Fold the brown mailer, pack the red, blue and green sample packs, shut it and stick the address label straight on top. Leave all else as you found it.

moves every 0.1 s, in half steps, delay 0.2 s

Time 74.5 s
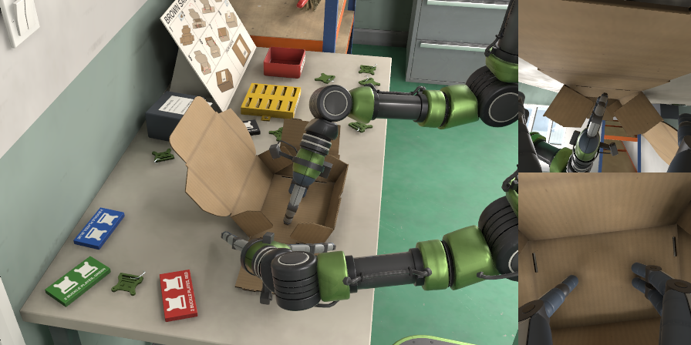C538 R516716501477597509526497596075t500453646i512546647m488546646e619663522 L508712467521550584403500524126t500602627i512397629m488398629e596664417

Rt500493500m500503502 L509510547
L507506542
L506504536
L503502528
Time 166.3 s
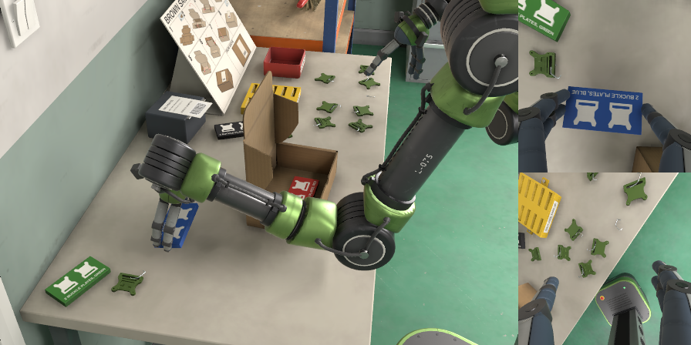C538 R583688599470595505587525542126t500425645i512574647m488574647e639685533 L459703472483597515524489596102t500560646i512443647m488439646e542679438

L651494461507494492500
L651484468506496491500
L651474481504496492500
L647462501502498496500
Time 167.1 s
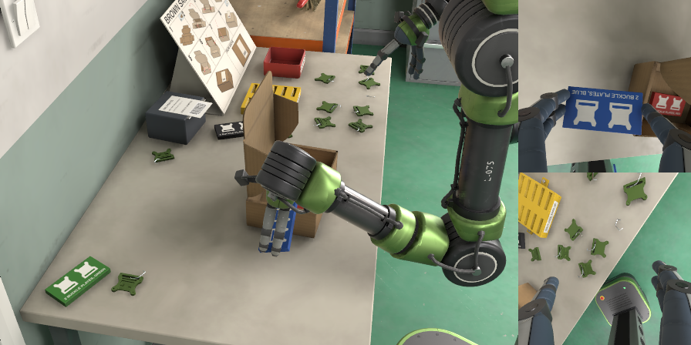C538 R583688599470595505587525541126t500425645i512574647m488574647e639685533 L511695467488597519519483597102t500560646i512443647m488439646e589684433

L555480634488510514500
L539500637490508513500
L527514635491508512500
L521526627491508512500
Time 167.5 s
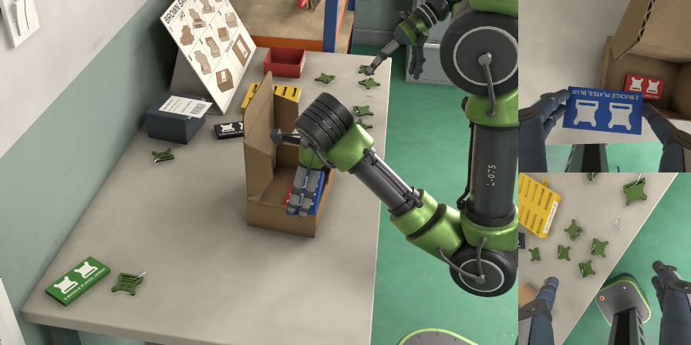C538 R583688599470595505587525541126t500425645i512574647m488574647e639685533 L521691488482598512524492597102t500560646i512443647m488439646e588684426

L517538618493506510500
L509556591494506509500
L500570566
L492582536
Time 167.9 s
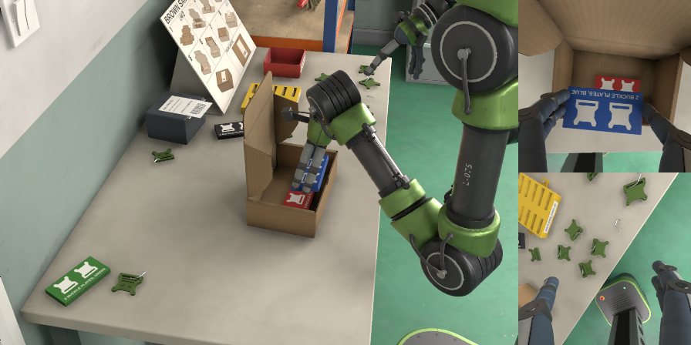C538 R583688599470595505587525541126t500425645i512574647m488574647e639685533 L524696508476597508528499596102t500560646i512443647m488439646e580685429

L489582518
L491570504501500502500
L496552501
L499530498
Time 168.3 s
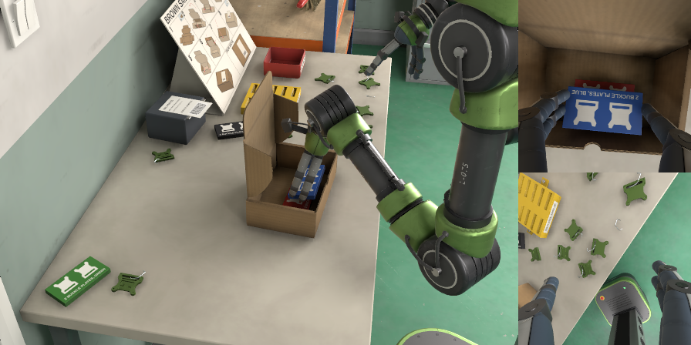C538 R583688599470595505587525541126t500425645i512574647m488574647e639685533 L523708513476597507529500596102t500560646i512443647m488439646e580685428

hold
hold
hold
hold
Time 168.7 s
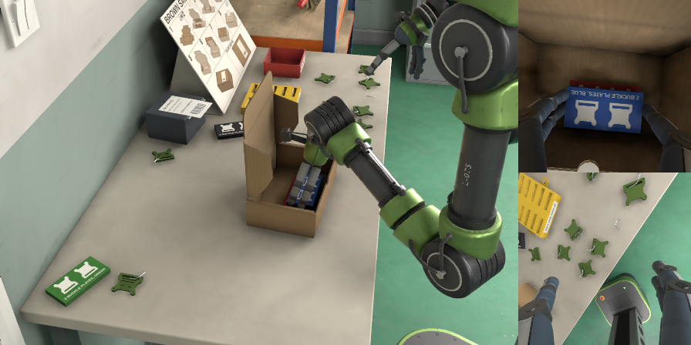C538 R584688599470595505587525541126t500425645i512574647m488574647e639685533 L522713513474596507529501596102t500560646i512443647m488439646e581685427

Lm500512501
Lt500496501i500501501m500505501
Lt500501500i500499500m500499500
Lt500502500i500498500m500499500
Lt500503500i500497500m500498500
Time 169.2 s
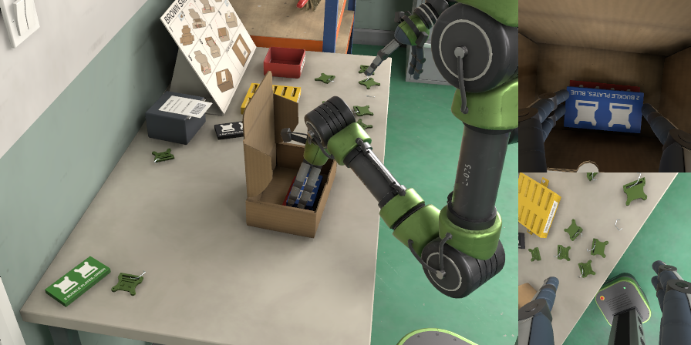C538 R583688599470595505587525541126t500425645i512574647m488574647e639685533 L522713513474596507528501596103t500560646i512442646m488438646e581685427

Lt500504500i500496500m500497500
Lt500508500i500492500m500493500
Lt500508500i500491501m500493501
Li500492500
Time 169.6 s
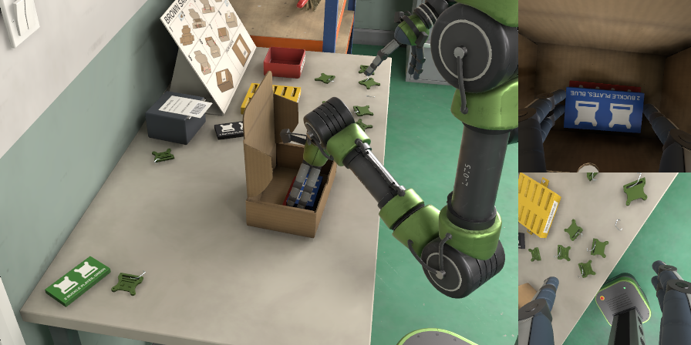C538 R583688599470595505587525541126t500425645i512574647m488574647e639685533 L522714513475596507529501596110t500564645i512438646m488436646e581685427

Li500497500
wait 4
L500500497
hold
hold
hold
L506462495t500503500i500497500m500498500
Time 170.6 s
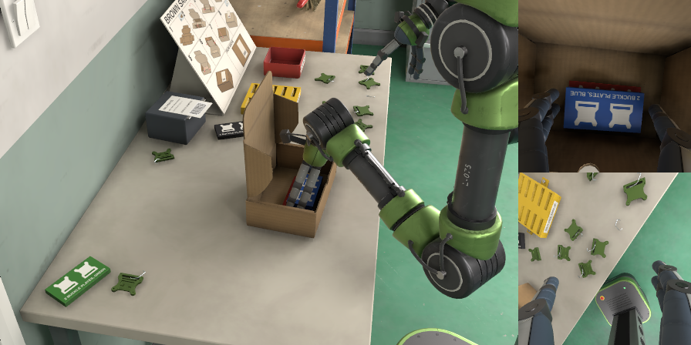C538 R583688599470595505587525541126t500425645i512574647m488574647e639685533 L522714513475597508529500596126t500572645i512429646m488428647e582685427

L514422492
L515392481
L511390464500502503500
L491414426496504508500
L471444389494508512500
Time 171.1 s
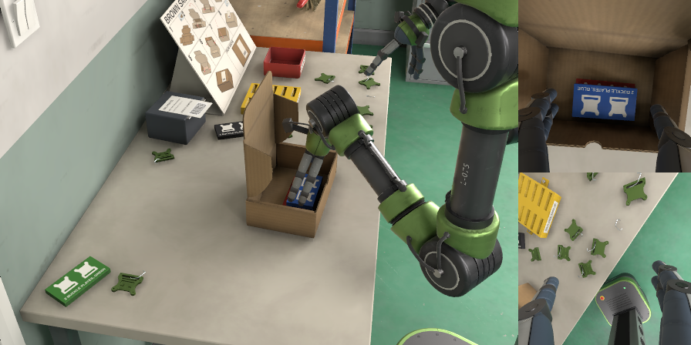C538 R583688599470595505587525541126t500425645i512574647m488574647e639685533 L524704512475596508529500596126t500575645i512426646m488426647e580685428

L455472361492510516500
L447488352493510518500
L440496352492512519500
L433500355491512522500
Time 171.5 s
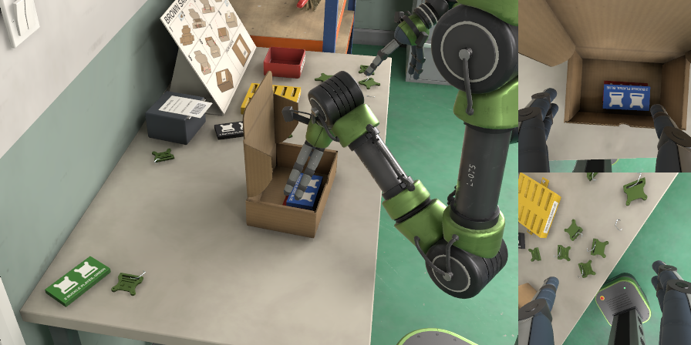C538 R583688599470595505587525541126t500425645i512574647m488574647e639685533 L520692497470595507532504595126t500575645i512426646m488426647e584685426

L423506360490514523500
L414512364488514524500
L404520374488516524500
L391526387488516524500
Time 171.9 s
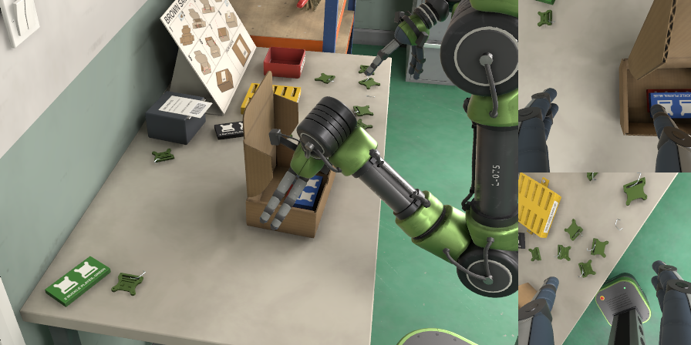C538 R583688599470595505587525541126t500425645i512574647m488574647e639685533 L509692473459591506538511592126t500575645i512426646m488426647e594684427

L377536408489516521500
L364542427488516517500
L355544455490516510500
L349544477492514503500
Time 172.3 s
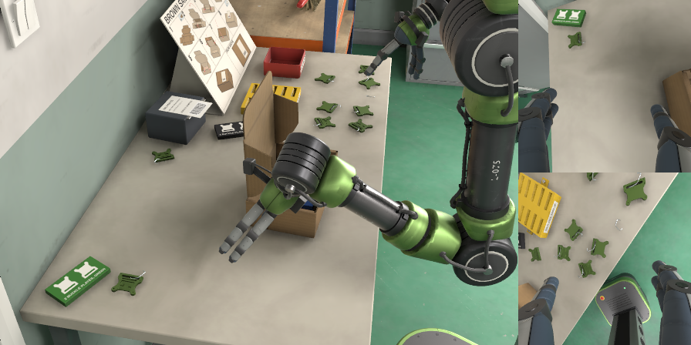C538 R583688599470595505587525541126t500425645i512574647m488574647e639685533 L491695454448585505544522587126t500575645i512426646m488426647e588685434

L345538498496512495500
L342532510499510488500
L339522517501508482500
L339514517503504475500
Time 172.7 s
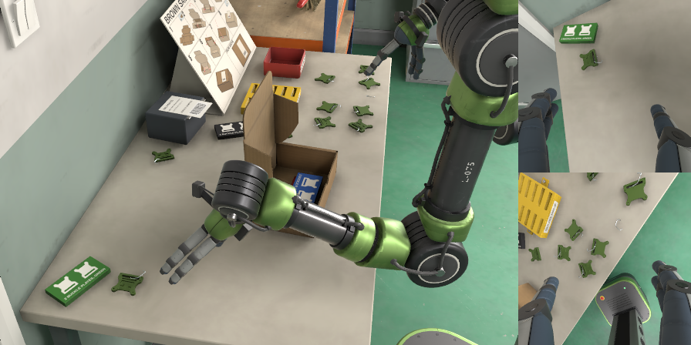C538 R583688599470595505587525542126t500425645i512574647m488574647e639685533 L466703448446584506551527582126t500575645i512426646m488426647e567685434

L341504513507502470500
L345494505509502466500
L362486497510502467500
L380480488510500470500
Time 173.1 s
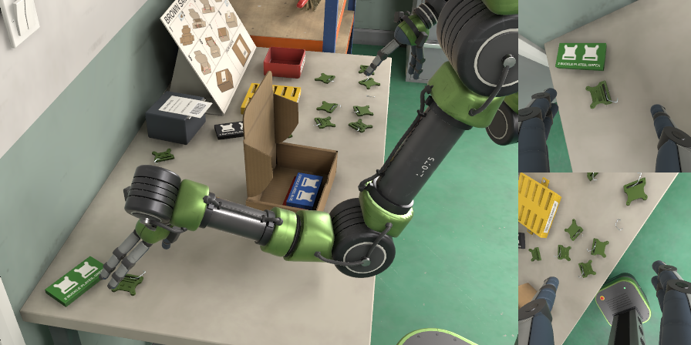C538 R583688599470595505587525542126t500425645i512574647m488574647e639685533 L439707451458590509557519580126t500575645i512426646m488426647e536677433

L401480485508500474500
L435482487505498484500
hold
hold
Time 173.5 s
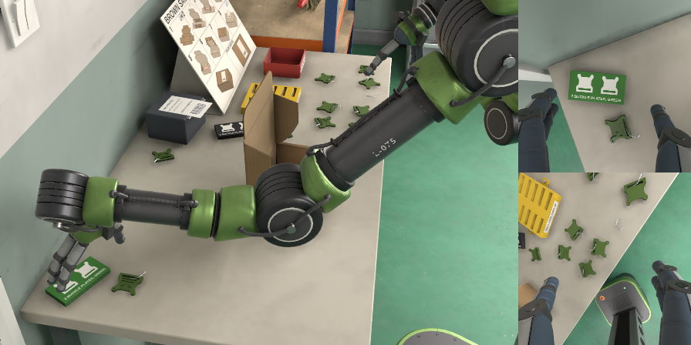C538 R583688598470595505587525542126t500425645i512574647m488574647e639685533 L418705450476596514560503580126t500575645i512426646m488426647e507656431

L501496502500500500500
hold
hold
hold
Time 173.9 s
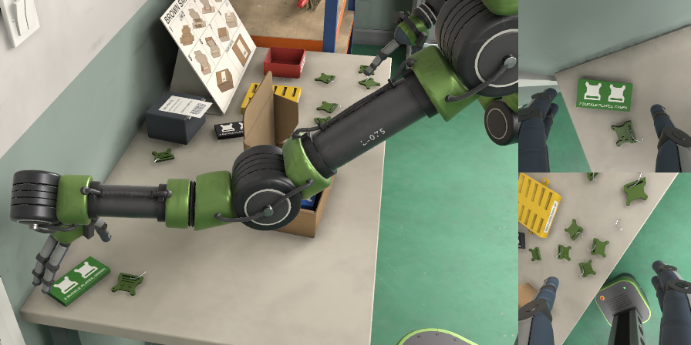C538 R583688598470595505587525542126t500425645i512574647m488574647e639685533 L414704449479597515559500580126t500575645i512426646m488426647e501649430

L502520499
L502542499500502500500
L500558500
L500558500
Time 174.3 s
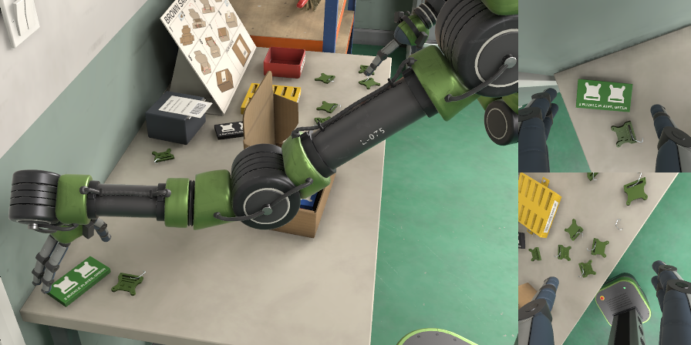C538 R583688598470595505587525542126t500425645i512574647m488574647e639685533 L414704449479597515560500580126t500575645i512426646m488426647e501649430

L501550502
L503538500
L503524500
hold
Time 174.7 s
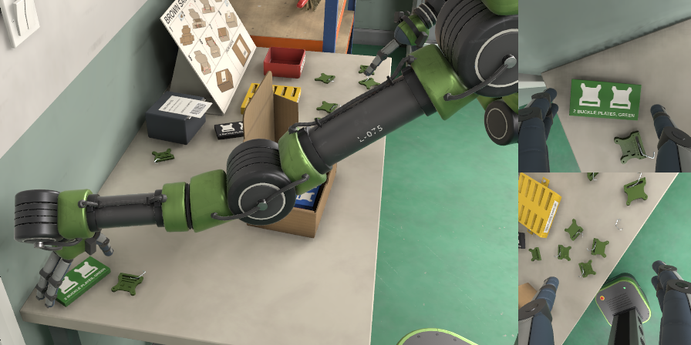C538 R583688598470595505587525542126t500425645i512574647m488574647e639685533 L413714449480597516560500580126t500575645i512426646m488426647e499646430

hold
hold
hold
Lt500495500i500506500m500506500
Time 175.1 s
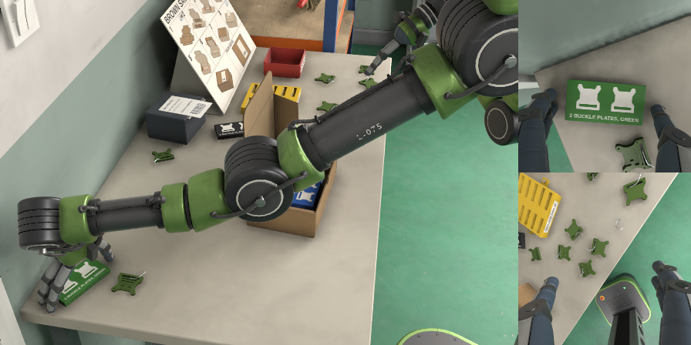C538 R583688598470595505587525542126t500425645i512574647m488574647e639685533 L413717449479597515560500580126t500575645i512426646m488426646e499645430

hold
Lt500495500i500505500m500506501
Lt500495500i500505500m500508501
Lt500495500i500505500m500509502
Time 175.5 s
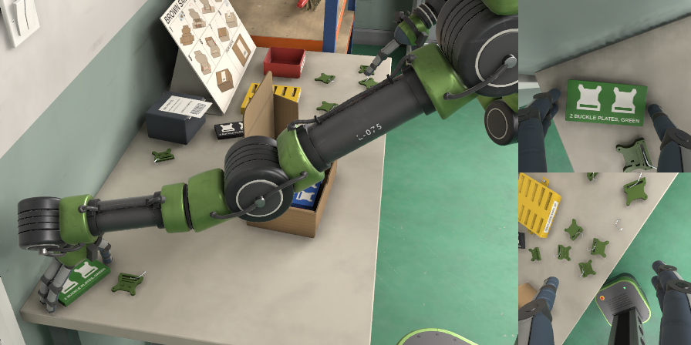C538 R583688598470595505587525542126t500425645i512574647m488574647e639685533 L413717449479597515560501580124t500571646i512432647m488427645e499645430

Lt500495500i500505500
Lt500496500i500504500m500509502
Lt500496500i500504500
Lt500498500i500504500
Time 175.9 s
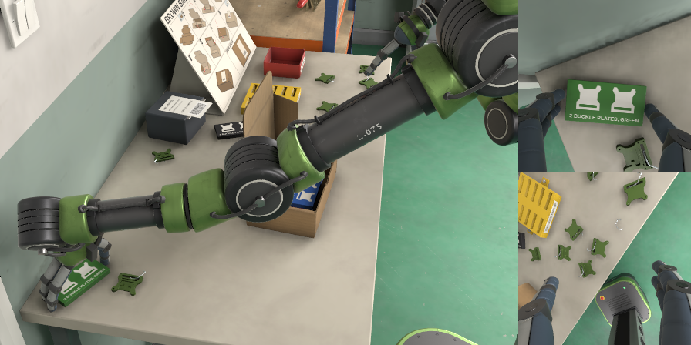C538 R583688598470595505587525542126t500425645i512574647m488574647e639685533 L413717449479597515560501580114t500565646i512438647m488430645e499645430

Lt500501500i500499500m500508501
Li500499500m500508501
Lm500508501
Lm500509501
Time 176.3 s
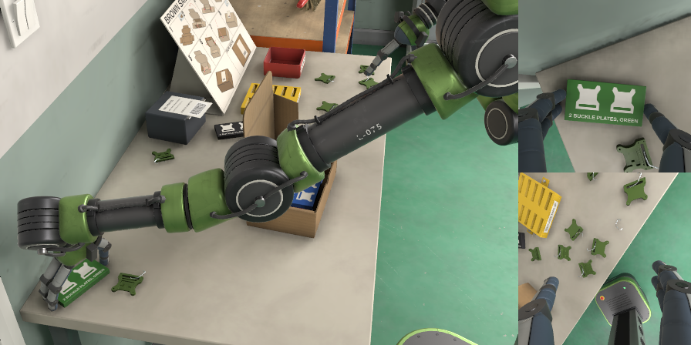C538 R583688598470595505587525542126t500425645i512574647m488574647e639685533 L413717449479597515560501580111t500564645i512438647m488433645e499645430

hold
Lm500509502
Lm500509502
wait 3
Lm500508501
hold
Lt500497501i500502501m500505502
Lt500493501i500505501m500507502
Lt500490501i500508501m500510502
Lt500491501i500508501m500511502
Li500509501m500513502
hold
hold
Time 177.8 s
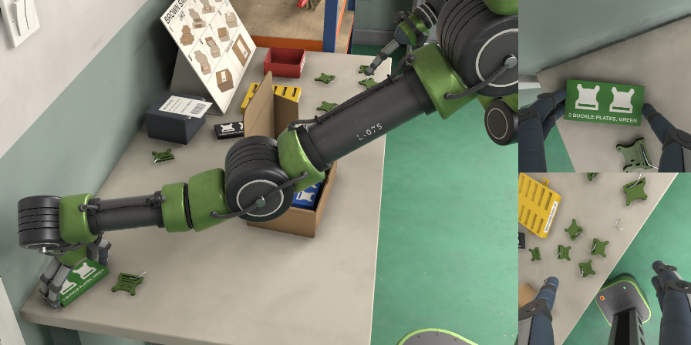C538 R583688598470595505587525542126t500425645i512574647m488574647e639685533 L413717449479597514560501580105t500561646i512440647m488438646e499645430

L507474502m500512502
L511446504504496495500
L527418512509482483500
L549408518516466468500t500491501i500502500
L572406525520454454500
L588408526523448447500
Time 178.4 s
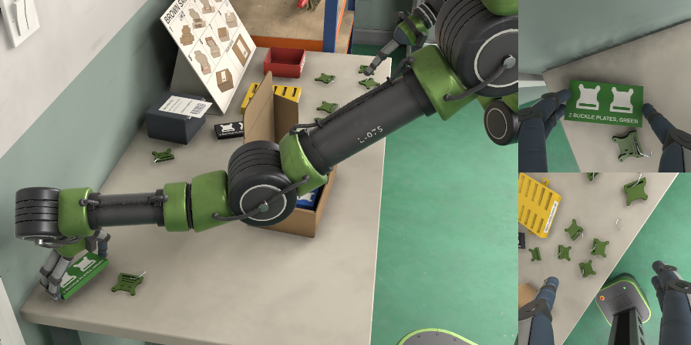C538 R583688598470595505587525542126t500425645i512574647m488574647e639685533 L414711450481597516558498582102t500561646i512446648m488439646e501648430

L602408525523444445500m500513501
L613408522522444446500
L623408522521448449500
L630410522518452451500
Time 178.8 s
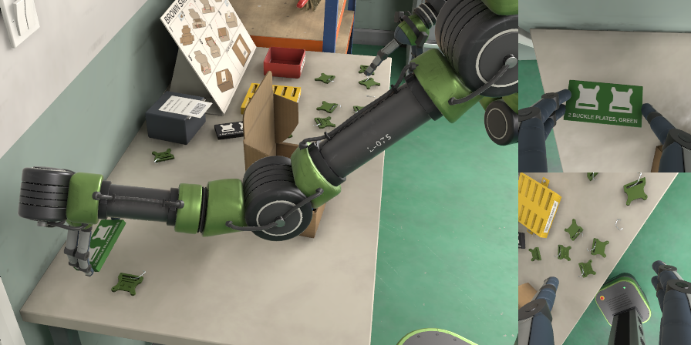C538 R583688598470595505587525541126t500425645i512574647m488574647e639685533 L427695454502597525529476593101t500560646i512445647m488439646e507655429

L634414521516456455500
L637418521514460459500
L638424523512466463500
L641428526509472468500
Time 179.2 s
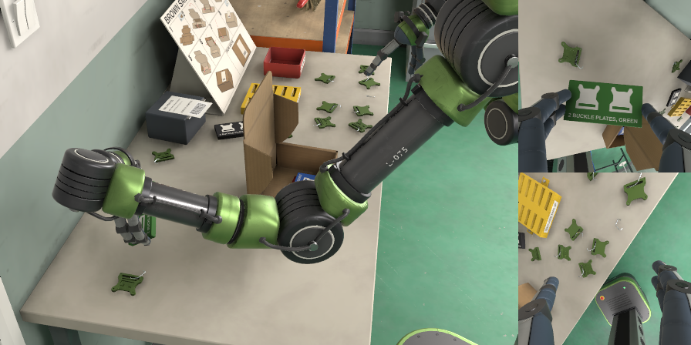C538 R583688598470595505587525542126t500425645i512574647m488574647e639685533 L448680458519591538493463593101t500560646i512445647m488439646e519666428

L644434531506476475500
L647440534503482480500
L648450543499488488500
L649462550496496495500
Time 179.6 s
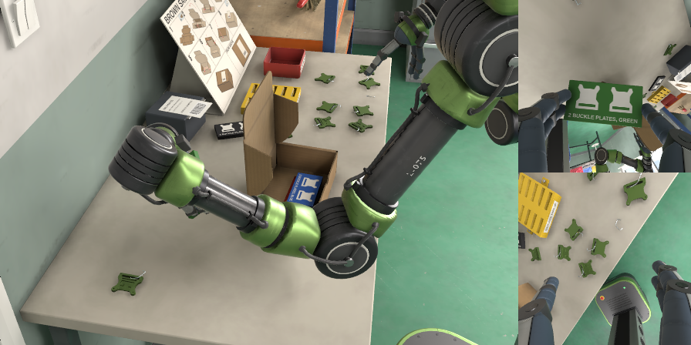C538 R583688598470595505587525542126t500425645i512574647m488574647e639685533 L471668462527584547469462587101t500560646i512445647m488439646e533675429

L647476561491504504500
L643492569485512514500
L636512583481522525500
L625534591477528535500
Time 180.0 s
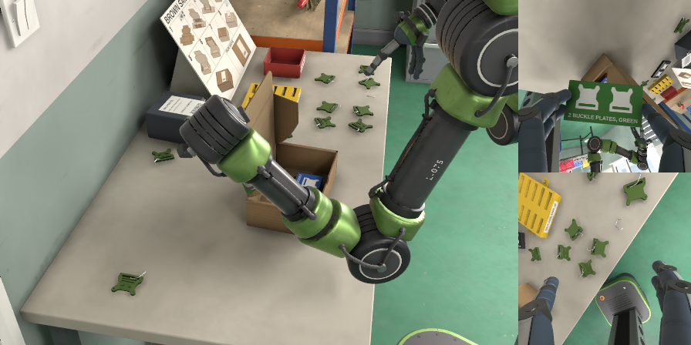C538 R583688598470595505587525542126t500425645i512574647m488574647e639685533 L495661470528584546464465586101t500560646i512445647m488439646e547681432

L606556600474536545500
L589576603473540551500
L567592605473544553500
L549604601474542555500
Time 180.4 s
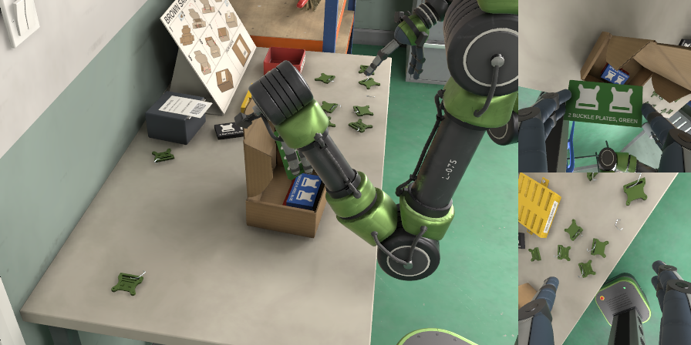C538 R583688599470595505587525541126t500425645i512574647m488574647e639685533 L516666485518593531482472594101t500560646i512445647m488439646e563685437

L529608594476540554500
L516610583479536549500
L504608568482530539500
L494604552487524530500
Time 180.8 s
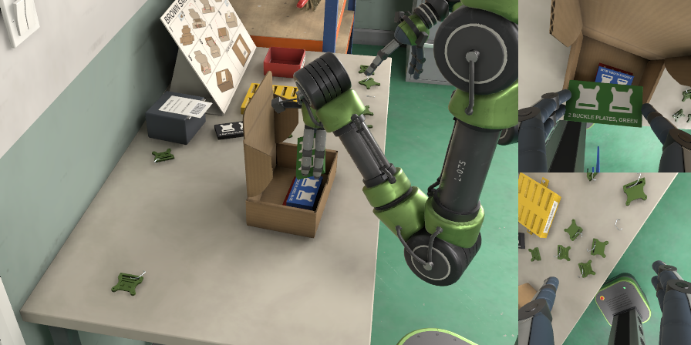C538 R583688599470595505587525541126t500425645i512574647m488574647e639685533 L525682502494599514512487598101t500560646i512445647m488439646e576685434

L488598534
L486590518497508510500
L489576506501502504500
L493556500
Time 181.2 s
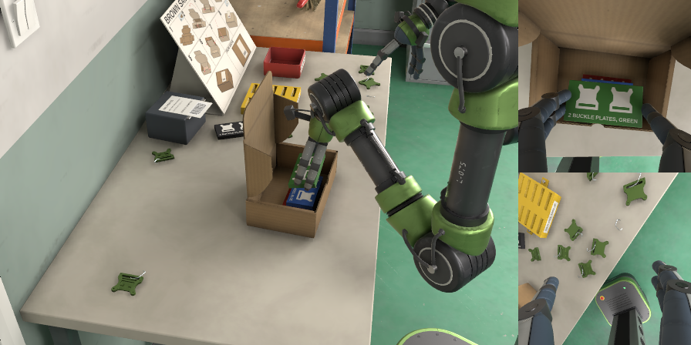C538 R583688599470595505587525541126t500425645i512574647m488574647e639685533 L525699511477597507528500596101t500560646i512445647m488439646e579685430

L497534500
hold
hold
L499506498m500511501
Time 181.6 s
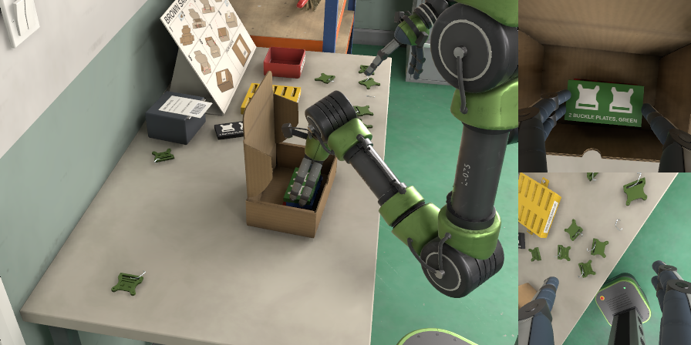C538 R583688599470595505587525542126t500425645i512574647m488574647e639685533 L523710512475597507529500596101t500560646i512445647m488439646e581685427

hold
Lm500513501
Lt500496501i500501501m500507501
Lt500499500i500501500m500501500
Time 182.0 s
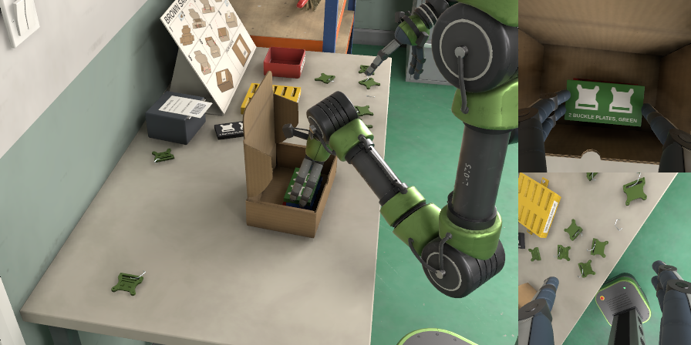C538 R583688599470595505587525541126t500425645i512574647m488574647e639685533 L523710513474596507529501596102t500560646i512444646m488438646e581685427

Lt500501500i500498500m500499500
Lt500503500i500497500m500497500
Lt500504500i500495500m500497500
Lt500508500i500490501m500493500
Lt500508500i500486501m500493501
Li500487500m500496501
Li500492500
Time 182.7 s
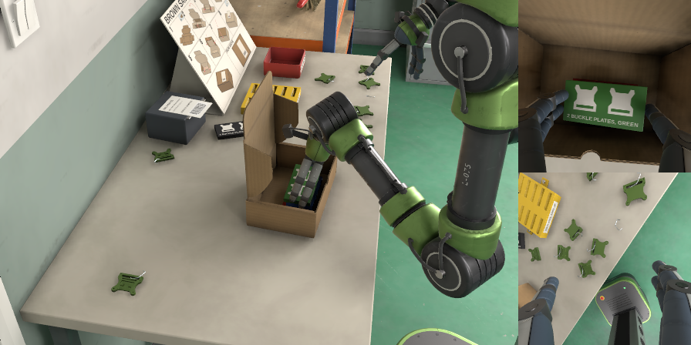C538 R583688599470595505587525541126t500425645i512574647m488574647e639685533 L523710513474596507529501596117t500568645i512436646m488431646e581685427

Li500499500
hold
hold
Li500501500
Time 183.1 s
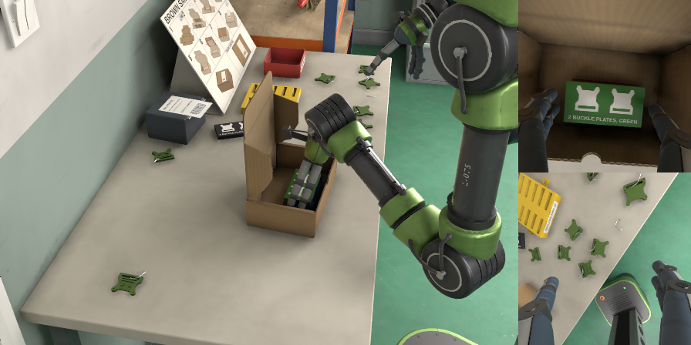C538 R583688599470595505587525541126t500425645i512574647m488574647e639685533 L523711512475597508529500596126t500572645i512428647m488429646e582685427

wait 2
L509464496
L517430492
L525402483500500493500
L530398467498502484500
L537410439498502464500
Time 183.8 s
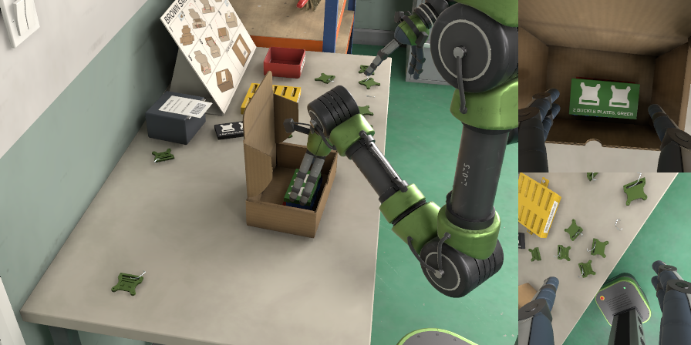C538 R583688599470595505587525541126t500425645i512574647m488574647e639685533 L524704512475597508529500596126t500572645i512429647m488429646e581685427

L540428417498504451500
L531456429499502458500
L517476457498502474500
L507492482
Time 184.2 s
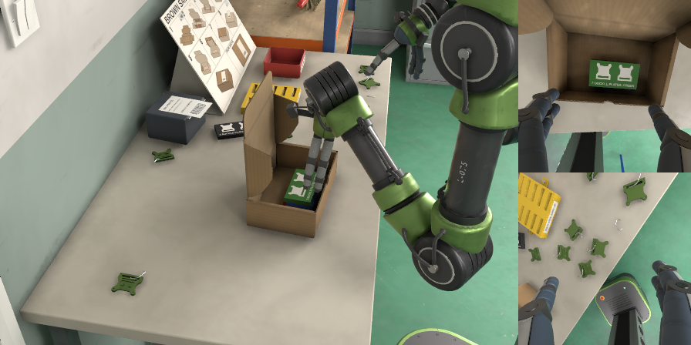C538 R583688599470595505587525541126t500425645i512574647m488574647e639685533 L531690502495600508529494595126t500572645i512429647m488429646e578685431

hold
hold
hold
R500494497 L502496499
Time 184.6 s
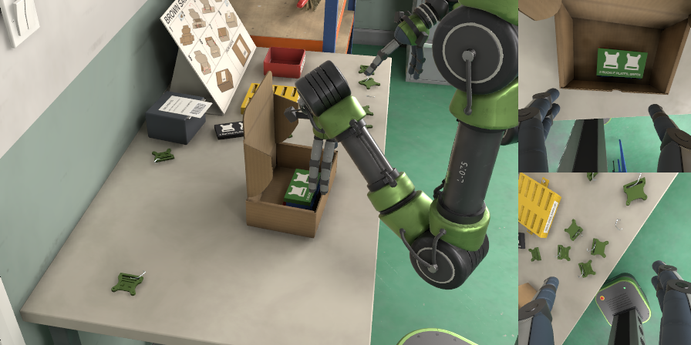C538 R583688599470595505587525541126t500425645i512574647m488574647e639685533 L532688499502600507530493595126t500572645i512429647m488429646e578685432

R500482497e500484500 L502484499e500484500
R502464499e500466500 L502466499e500466500
R502446499e500450503 L500446497e498450501
R502434499e498444507 L500434497e494446505
R500436497e499444506 L500436497e495446504
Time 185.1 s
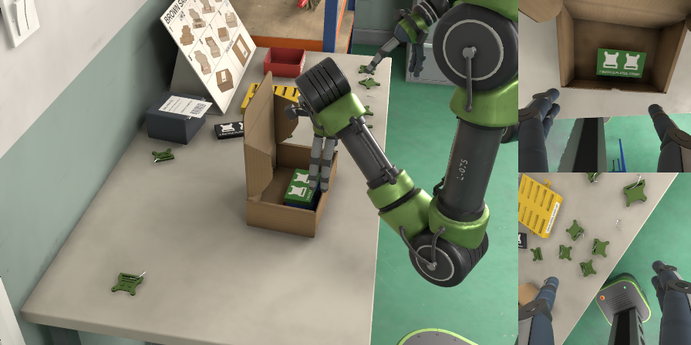C538 R583686599470595505587525541126t500425645i512574647m488574647e639683533 L532686499502600506530493595126t500572645i512429647m488429646e577683433

R500440497e498446504 L502440499e497446502
R500446497e500446500 L502446499e500446500
R502450499e500446497 L502450499e503446498
R502460499e502448493 L502460499e508448494
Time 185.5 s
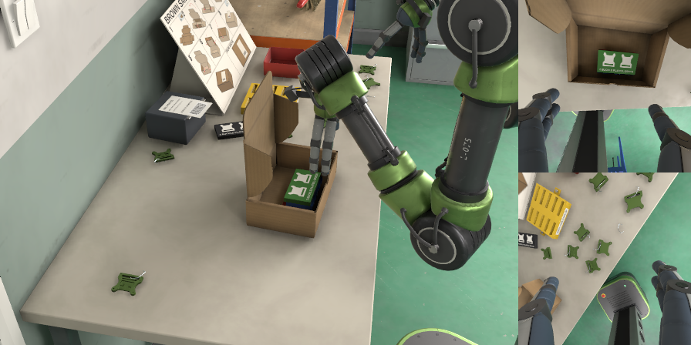C538 R583675599470595505587525542126t500425645i512574647m488574647e639673534 L532676499502600506530493595126t500572645i512429647m488429646e577674433

hold
hold
L500498497
hold
